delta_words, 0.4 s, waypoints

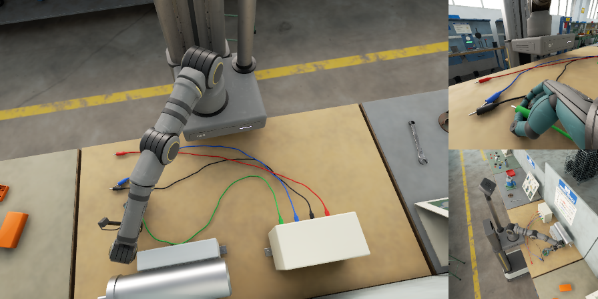R -343 918 236, -55 64 53, 70 0 72, 6, tips 15 22 90, 16 45 91, 5 37 61. Base. Camera 918, -3 91 41, 100 3 0

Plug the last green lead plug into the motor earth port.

R up 33 tipaway 0 close 6t500506498i502495495m500501496 B500500500
